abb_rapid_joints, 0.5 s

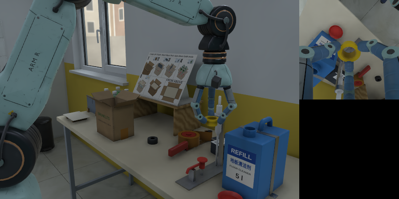R joints 33 10 91 6 70 -124, 394 -242 311, 1 0 -100, 0 100 0, 33, tips 0 -25 145, 21 12 145, -21 12 145. Torso joints 219. Base. Camera -203 -532 524, 74 63 -24, 65 -76 -1
MoveAbsJ [32.6,10.2,91.3,5.7,69.8,-124.2], vmax, fine, tool0;
g_MoveTo 33.1;
Set_thumb [0.0,-24.6,145.5];
Set_index [21.2,12.1,145.3];
Set_middle [-21.3,12.3,145.4];
Set_torso [219.1];
Set_base [0.0,0.0,0.0];

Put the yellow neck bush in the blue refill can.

MoveAbsJ [32.7,9.8,91.7,5.7,69.8,-124.3], vmax, fine, tool0;
g_MoveTo 18.3;
Set_thumb [0.0,-7.6,137.5];
Set_index [-0.8,-0.9,133.2];
Set_middle [0.7,0.2,133.4];
Set_base [130.2,-26.0,0.1];
